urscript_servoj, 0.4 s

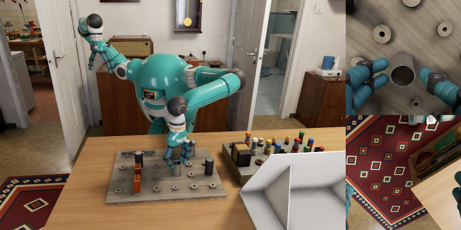R joints 24 134 47 117 -34 97 148, 301 -218 315, 0 0 -100, 0 100 0, 126, tips 0 -75 146, 12 74 147, -12 74 147. L joints 115 83 -90 90 -77 82 11, 553 356 68, -1 0 -100, 94 -35 -1, 37, tips 0 28 145, 12 -27 146, -12 -27 146. Torso joints 375. Base. Camera 1225 681 610, -81 -41 -41, -46 89 0
servoj([0.4119, 2.3470, 0.8186, 2.0496, -0.5995, 1.6867, 2.5899]) # right
rq_move(0) # right
set_thumb([0.000, -0.075, 0.146]) # right
set_index([0.012, 0.074, 0.147]) # right
set_middle([-0.012, 0.074, 0.147]) # right
servoj([2.0068, 1.4426, -1.5647, 1.5687, -1.3499, 1.4227, 0.1861]) # left
rq_move(180) # left
set_thumb([0.000, 0.028, 0.145]) # left
set_index([0.012, -0.027, 0.146]) # left
set_middle([-0.012, -0.027, 0.146]) # left
set_torso([0.375])
set_base([0.000, 0.000, 0.0000])

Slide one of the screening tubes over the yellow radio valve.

servoj([2.0018, 1.4409, -1.5651, 1.5703, -1.3526, 1.4161, 0.1883]) # left
rq_move(196) # left
set_thumb([0.000, 0.024, 0.145]) # left
set_index([0.012, -0.022, 0.146]) # left
set_middle([-0.012, -0.022, 0.146]) # left
set_base([0.000, 0.000, 0.0001])
